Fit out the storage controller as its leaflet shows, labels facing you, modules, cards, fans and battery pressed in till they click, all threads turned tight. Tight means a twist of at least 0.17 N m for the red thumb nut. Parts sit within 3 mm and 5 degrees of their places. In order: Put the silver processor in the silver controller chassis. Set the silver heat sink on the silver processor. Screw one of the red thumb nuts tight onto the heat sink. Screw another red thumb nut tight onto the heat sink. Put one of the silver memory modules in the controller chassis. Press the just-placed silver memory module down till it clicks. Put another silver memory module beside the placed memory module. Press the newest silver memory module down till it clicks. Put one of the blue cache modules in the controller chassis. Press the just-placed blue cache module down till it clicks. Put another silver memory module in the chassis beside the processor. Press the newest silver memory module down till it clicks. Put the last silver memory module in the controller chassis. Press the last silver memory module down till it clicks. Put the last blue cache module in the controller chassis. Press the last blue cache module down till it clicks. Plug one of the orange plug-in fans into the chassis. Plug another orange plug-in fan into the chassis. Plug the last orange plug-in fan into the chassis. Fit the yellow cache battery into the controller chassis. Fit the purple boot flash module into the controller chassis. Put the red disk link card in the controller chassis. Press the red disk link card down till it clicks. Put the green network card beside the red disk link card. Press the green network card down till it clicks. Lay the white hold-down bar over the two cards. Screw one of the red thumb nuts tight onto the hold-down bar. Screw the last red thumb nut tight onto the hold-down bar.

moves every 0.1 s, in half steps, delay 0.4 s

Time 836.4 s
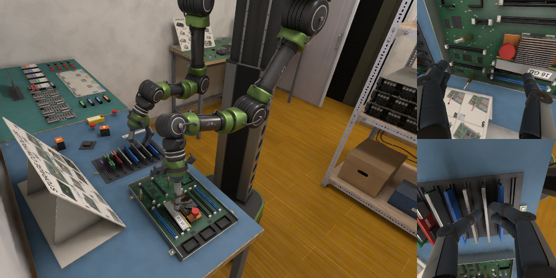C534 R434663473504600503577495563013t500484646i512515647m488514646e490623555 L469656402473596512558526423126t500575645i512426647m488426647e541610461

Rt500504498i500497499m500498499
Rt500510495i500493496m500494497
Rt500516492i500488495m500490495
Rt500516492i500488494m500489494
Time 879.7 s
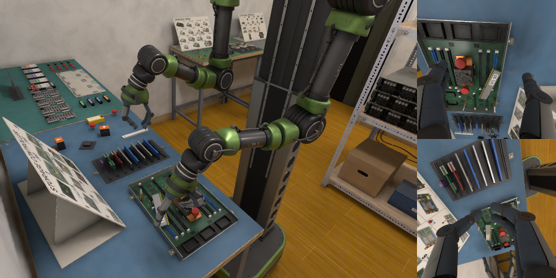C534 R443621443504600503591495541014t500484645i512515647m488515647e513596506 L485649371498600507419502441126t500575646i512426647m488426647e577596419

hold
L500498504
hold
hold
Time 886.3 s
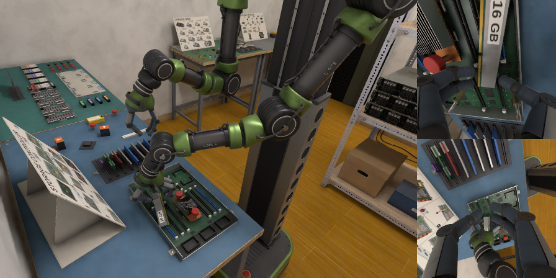C534 R447621435505600502591495541014t500484645i512515647m488515647e519596497 L462669402518597515407522469038t500528629i512473631m488473630e551586410

Lt500495500i500505500m500505500
Li500505500
Lt500495500i500505500m500505500
Lt500495500i500505500m500505500
Lt500495500i500505500
Lt500499500i500501500m500500501
Lt500498499i500502499m500501499
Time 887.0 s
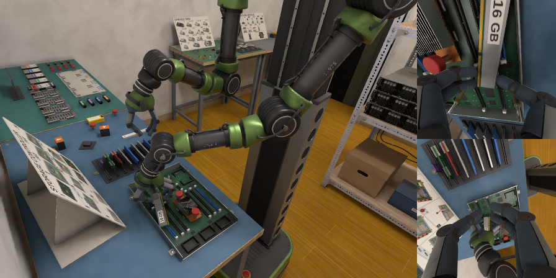C534 R447621435505600502591495541014t500484645i512515647m488515647e519596497 L462669402518597515407522469030t500524629i512477631m488477630e551586410

Lt500496498i500503498m500502498
hold
Lm500503499
hold
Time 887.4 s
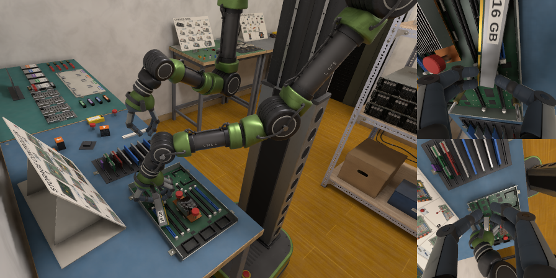C534 R447621435505600502591495541014t500484645i512515647m488515647e519596497 L462669402518597515407522469025t500522630i512480631m488479631e551586410

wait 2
L504496500
L504494500
L504492500
L503490499
L502486501
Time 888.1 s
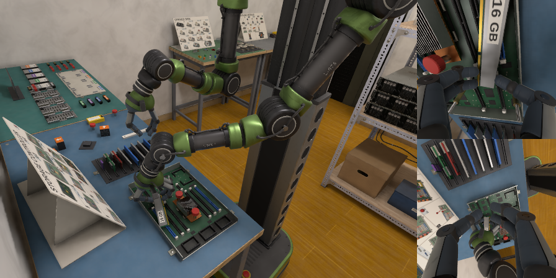C534 R447621435505600502591495541014t500484645i512515647m488515647e519596497 L462669402518597515407522469025t500522629i512480631m488480631e551586410

L502484501
L502482501
hold
hold
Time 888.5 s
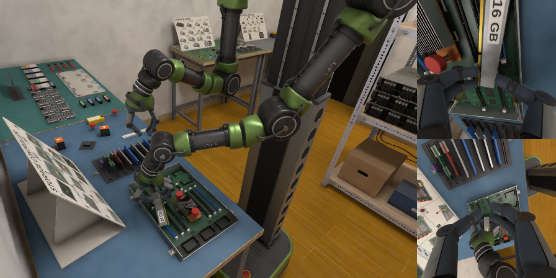C534 R447621435505600502591495541014t500484645i512515647m488515647e519596497 L462669402518597515407522469025t500522630i512480631m488480631e551587410

L503496499
hold
hold
hold
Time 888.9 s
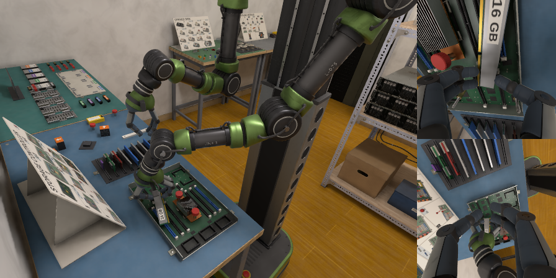C534 R448621435505600502591495541014t500484645i512515647m488515647e519596497 L462666402518597515407522469024t500521629i512480631m488480631e552587410

hold
hold
hold
L500498504499496502500
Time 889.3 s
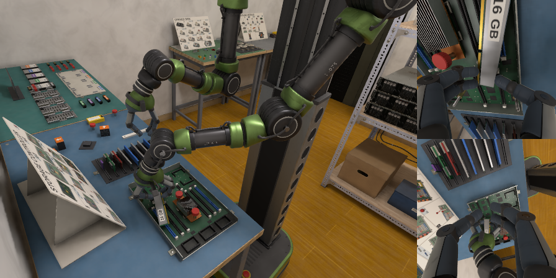C534 R447621435505600502591495541014t500484645i512515647m488515647e519596497 L462666402518597515407522469024t500521629i512480631m488480631e552587410

L496498507496494502500
L491500506494488506500
L488504504490484508500
L490510501490484508500
L493512500491488506500
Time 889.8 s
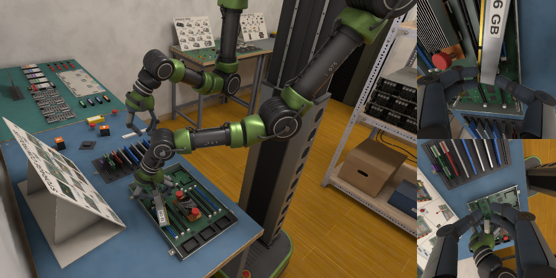C534 R447621435505600502591495541014t500484645i512515647m488515647e519596497 L462666402518597515408522469024t500521629i512480631m488480631e552587410

L496512500493492503500
L498510499
hold
L503504499t500497499
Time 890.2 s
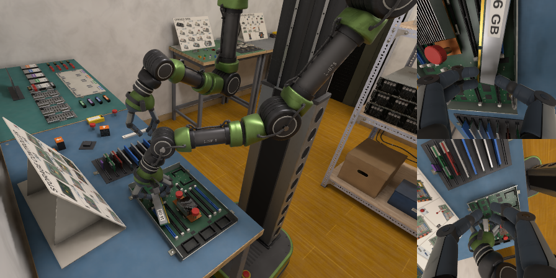C534 R447621435505600502591495541014t500484645i512515647m488515647e519596497 L460667403514598512409517461024t500521629i512480631m488480631e552587411

Lt500499500i500501500m500501500
Lt500501500i500499500m500499500
L502500501t500502500i500498500m500498500
Lt500503500i500497500m500497500
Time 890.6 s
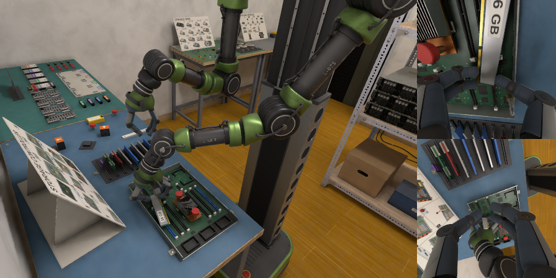C534 R447621435505600502591495541014t500484645i512515647m488515647e519596497 L460669403512599510411515458024t500521629i512480631m488480631e551587411

Lt500502500m500498500
Lt500503500i500496500m500496500
Lt500503500
L503498499
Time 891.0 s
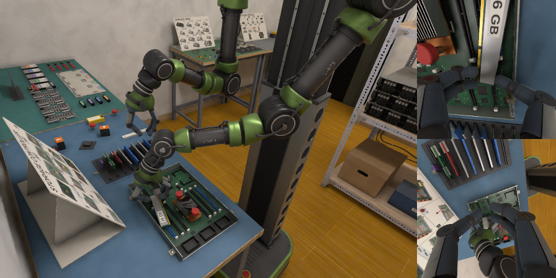C534 R447621435505600502591495541014t500484645i512515647m488515647e519596497 L460669403512599510411515458026t500522630i512479631m488479631e551587411

hold
hold
Li500500499
hold
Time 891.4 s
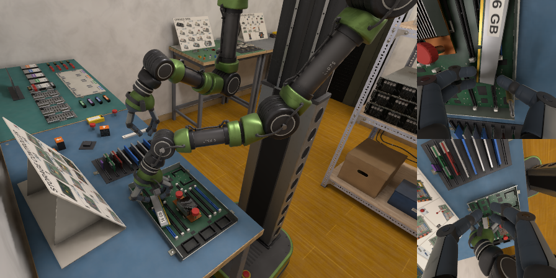C534 R447621435505600502591495541014t500484645i512515647m488515647e519596497 L459669403512599510411515458033t500525630i512475631m488475631e551587411

hold
L506500494500502507500
L510502488500502514500
L512502489500502514500
L509502494
L504502498
hold
